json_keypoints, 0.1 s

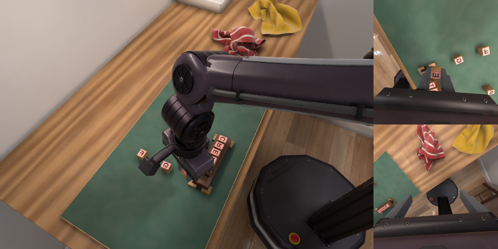R 438 70 342, 0 0 -100, 0 -100 0, 110. L 201 572 92, 0 1 -100, 100 8 0, 21. Base. Camera 5 696 604, 49 -31 -82, -53 -85 0
{"right": {"points": [438.3, 70.5, 461.6, 437.9, 135.1, 341.4, 437.9, 5.1, 341.8]}, "left": {"points": [201.1, 571.7, 212.1, 221.6, 574.1, 92.2, 180.9, 570.7, 92.1]}, "base": [0.0, 0.0, 0.000]}

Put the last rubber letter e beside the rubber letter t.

{"right": {"points": [438.0, 70.5, 461.7, 437.7, 135.1, 341.4, 437.7, 5.1, 341.9]}, "left": {"points": [190.4, 542.8, 207.3, 205.3, 548.4, 87.3, 176.1, 535.8, 87.3]}, "base": [0.0, -0.1, 0.000]}
